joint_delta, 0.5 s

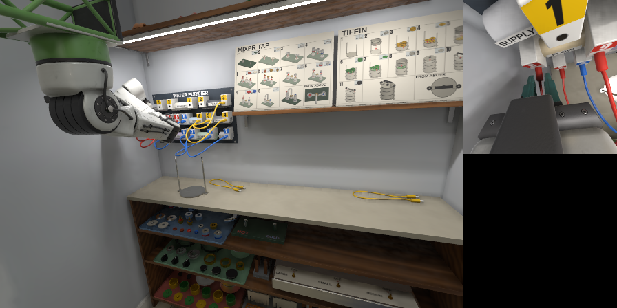R joints -5 71 -57 89 33 -97 75, 943 373 384, 59 24 -77, 1 -96 -28, 21. Torso joints 452. Base. Camera -27 -503 476, 90 36 -26, 35 -93 -7

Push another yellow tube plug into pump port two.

R614605388705666309730512 B500500500
